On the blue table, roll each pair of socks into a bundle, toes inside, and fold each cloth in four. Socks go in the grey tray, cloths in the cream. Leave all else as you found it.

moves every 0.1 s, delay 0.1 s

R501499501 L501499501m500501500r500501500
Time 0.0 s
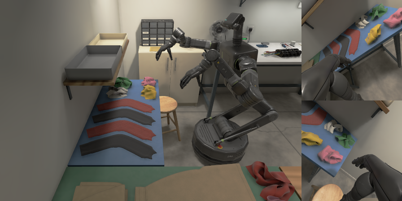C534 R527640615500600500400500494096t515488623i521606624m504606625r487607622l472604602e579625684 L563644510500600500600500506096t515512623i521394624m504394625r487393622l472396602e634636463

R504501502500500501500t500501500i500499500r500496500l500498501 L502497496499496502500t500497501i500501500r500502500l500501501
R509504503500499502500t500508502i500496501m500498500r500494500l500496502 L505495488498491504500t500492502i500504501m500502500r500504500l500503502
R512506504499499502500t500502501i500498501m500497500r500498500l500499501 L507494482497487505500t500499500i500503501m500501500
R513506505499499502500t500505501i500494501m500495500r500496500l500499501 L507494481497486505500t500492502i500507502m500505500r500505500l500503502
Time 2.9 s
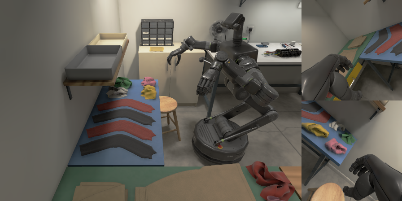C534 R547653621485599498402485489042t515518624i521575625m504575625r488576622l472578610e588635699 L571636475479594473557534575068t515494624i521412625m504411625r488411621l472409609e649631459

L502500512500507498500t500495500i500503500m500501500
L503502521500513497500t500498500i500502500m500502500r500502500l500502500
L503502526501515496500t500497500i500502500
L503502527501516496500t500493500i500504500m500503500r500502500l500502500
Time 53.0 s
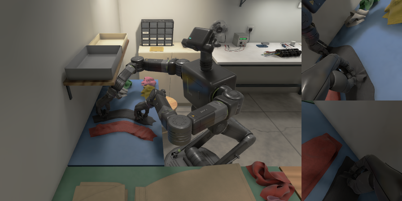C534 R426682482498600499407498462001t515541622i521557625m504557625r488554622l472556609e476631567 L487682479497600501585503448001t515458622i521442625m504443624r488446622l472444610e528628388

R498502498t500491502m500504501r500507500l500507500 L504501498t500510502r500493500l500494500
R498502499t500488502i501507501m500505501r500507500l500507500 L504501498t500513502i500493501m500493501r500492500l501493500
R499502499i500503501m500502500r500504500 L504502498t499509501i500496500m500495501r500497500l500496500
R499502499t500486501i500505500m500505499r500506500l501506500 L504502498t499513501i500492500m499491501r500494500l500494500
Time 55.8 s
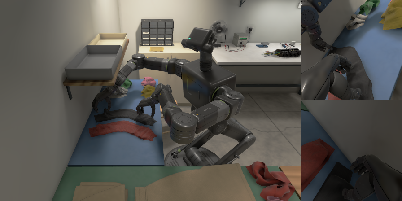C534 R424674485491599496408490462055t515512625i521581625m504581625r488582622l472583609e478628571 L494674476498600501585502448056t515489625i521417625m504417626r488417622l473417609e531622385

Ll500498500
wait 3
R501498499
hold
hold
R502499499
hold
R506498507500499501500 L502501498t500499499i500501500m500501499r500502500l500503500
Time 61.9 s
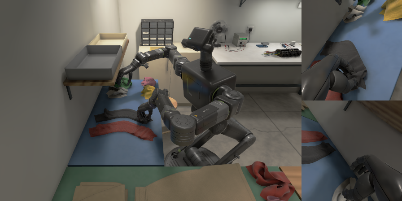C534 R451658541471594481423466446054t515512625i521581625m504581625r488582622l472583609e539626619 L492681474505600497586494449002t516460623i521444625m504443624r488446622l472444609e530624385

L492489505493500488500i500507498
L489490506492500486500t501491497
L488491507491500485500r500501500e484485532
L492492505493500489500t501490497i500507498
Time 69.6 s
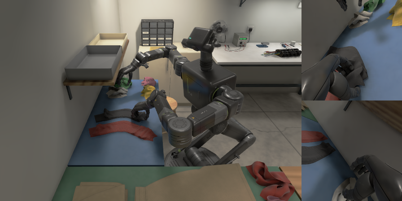C534 R451657541471594481423466446054t515512625i521581625m504581625r488582622l472583609e539626619 L484682479493600504586508450046t515484624i521423625m504423625r488425622l473423609e529631388

L498500501t500492499m500504500r500504500l500504500
L498500501499500497500t499503501i500501500m500501501r500502500l500502500
L497499501497500494500t499501502i500503501m500503501r500505500l500505500
L497498502496500493500m500503501
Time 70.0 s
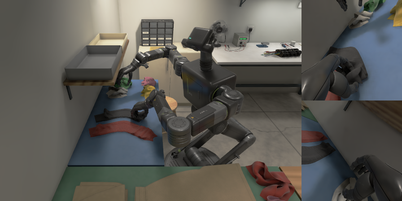C534 R451657541471594481423466447054t515512625i521581625m504581625r488582622l472583609e539626619 L483682480494600503587507450030t516473623i521428625m504428624r488429622l473427609e528631389

L497499502495500493500t500496500i500504500m500504500r500505500l500505500
L498499501495500492500t500496500i500505500m500504501
L498499501496500492500t500494499i500505500m500504500r500505500l500505500
L498500501496500493500t500496500m500504500
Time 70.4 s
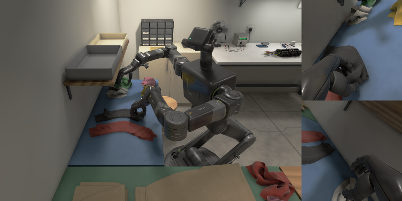C534 R451657541471594481423466447054t515512625i521581625m504581625r488582622l472583609e539626619 L482681481504600497587495450025t515473625i521433625m504432625r488434622l473432609e525627394

L499500501496500494500t500496500i500505500m500505500r500505500l500505500
L500500501496500494500t500497500i500504500
L499500500496500494500t500496500i500504500m500504500r500505500l500505500
L499500500497500494500t500495500i500504500m500504500
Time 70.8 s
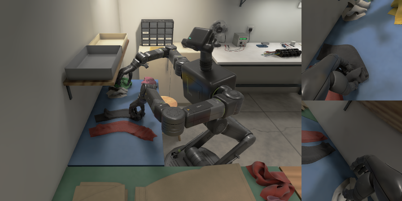C534 R451657541471594481423466447054t515512625i521581625m504581625r488582622l472583609e539626619 L481681481514599492586484451015t515468625i521439625m504438625r488439622l472437609e522625398

L499500501497501494500t500495500i500504500m500504500r500505500l500505500
L499499501496501494500t500494499i500504500m500504500r500505500l500505500
L499499501496500494500t500494499i500505500m500504500r500505500l500505500
Lt500493499i500505500m500504500r500505500l500505500
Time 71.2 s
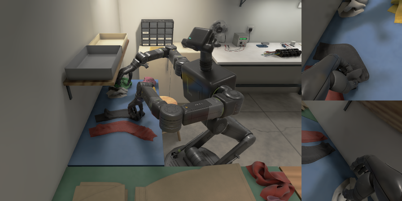C534 R451657541471594481423466446054t515512625i521581625m504581625r488582622l472583609e539626619 L480681482522597487584474452008t515465625i521443625m504442625r488444622l472442609e520624402

Lt500498499i500506500m500505500r500505500l500505500
Li500507499m500505500r500506500l500505500
Lt500497499i500508498m500506500l500504500
Lm500506499
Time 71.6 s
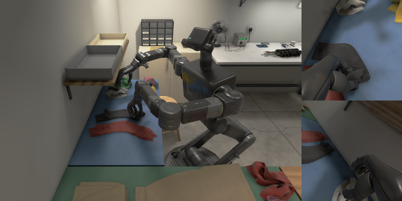C534 R451657541471594481423466447054t515512625i521581625m504581625r488582622l472583609e539626619 L480681482525596485583471452006t515467625i521447626m504446626r488450622l472449609e520623404

Li500504499
Lt501488497i499505498m501502498
Lt501483495i499508497m501503498
L501499499500500499500t502478493i498510496m501505497
L500496500498500497500
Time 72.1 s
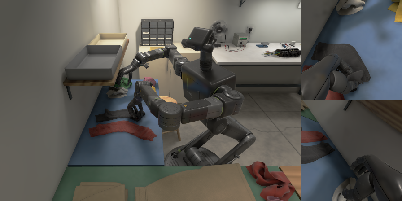C534 R451657541471594481423466446054t515512625i521581625m504581625r488582622l472583609e539626619 L480681482525596485583471452005t515469626i521449626m504449626r488453622l472451609e520623404

L498492501497500495500e495491513
L497490502496500494500
L497490502496500493500i500511496
L494493504495500491500
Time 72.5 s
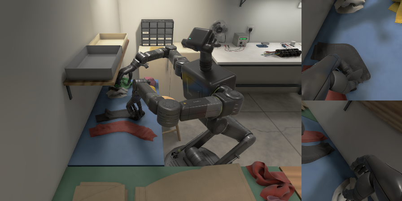C534 R451658541471594481423466446054t515512625i521581625m504581625r488582622l472583609e539626619 L479679482532593482581463454004t515467625i520448626m504448626r488453622l472451609e518621408

L491497505494500489500
L489498507493500489500
L489499507493500489500
L490502506495500491500
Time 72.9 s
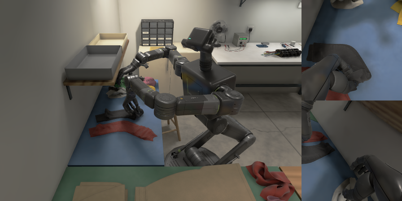C534 R451657541471594481423466447054t515512625i521581625m504581625r488582622l472583609e539626619 L476677484545585474574448458004t515467625i522449626m504448626r488453622l472451609e515620420

L491506506496500494500
L491508505497500495500
L492507505497500495500
L496504503
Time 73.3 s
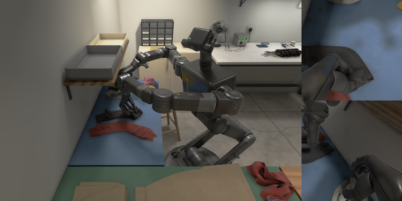C534 R451657541471594481423466446054t515512625i521581625m504581625r488582622l472583609e539626619 L471679487555577469567437462004t515467625i522449626m504448626r488453622l472451609e514623434

hold
hold
L501499499500500500500
hold
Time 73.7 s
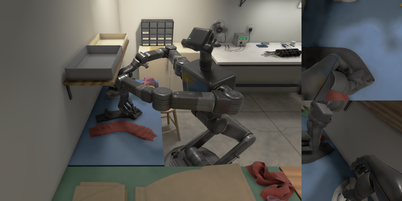C534 R451657541471594481423466447054t515512625i521581625m504581625r488582622l472583609e539626619 L470680487557575467566434463004t515467625i522449626m504448626r488453622l472451609e514624438

hold
L501498500503500505500
L501497499505500510500t501483495i499507497m500503498r500498500l500498500
L501497498507500512500t500493497i499495500m500496499r500491500l500493500
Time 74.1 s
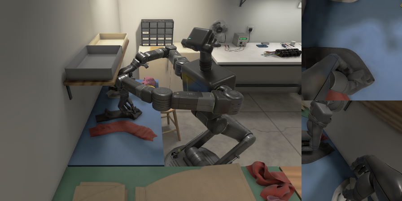C534 R451658542471594481423466447054t515512625i521581625m504581625r488582622l472583609e539626619 L470680488555577468567437462004t515467625i522449626m504448626r488453622l472451609e514624436

L500497500507500512500t500494499i499496500r500490501l500491500
L500497500507500511500t500501499i499489500m500492499r500488500l500486501e503495478
L500497500507500511500t500499500i500496499m500496500r500495499l500494500
L500498500507500511500t500506500i500492498m500491500r500493499l501494500
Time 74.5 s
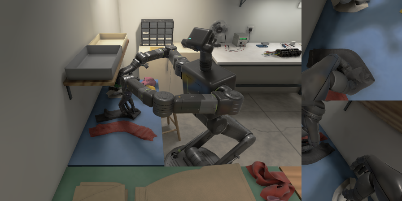C534 R451657541471594481423466446054t515512625i521581625m504581625r488582622l472583609e539626619 L469680488541588476577453456008t515465625i521442626m504443625r488443622l472442610e514622424

L499499501507500511500t500503500i500499499m500498500r500498500l501498499
L498498501506500511500t500509499i500495500m500494500r500493500l500493500
L499498501506500512500t500503500i500499501m500499500r500497500l500496500
L499498501507500512500t500507500i500493500m500493500r500492500l500492500
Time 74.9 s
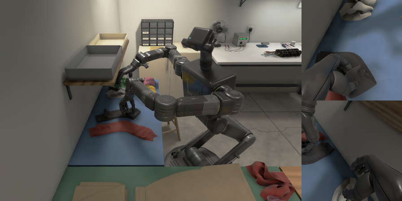C534 R451658541471594481423466447054t515512625i521581625m504581625r488582622l472583609e539626619 L468679489527595484582469453017t515469625i521437625m504437625r488438622l473436609e516622416

L498498501507500511500t500502500i500497500m500498500r500497500l500497500
L497499502505499509500t500505500i500493500m500494500r500493500l500493500
L496499502504498507500t500501500i500498500m500498500r500498500l500498500
L495498503504498507500t500505500i500496500m500495500r500496500l500496500
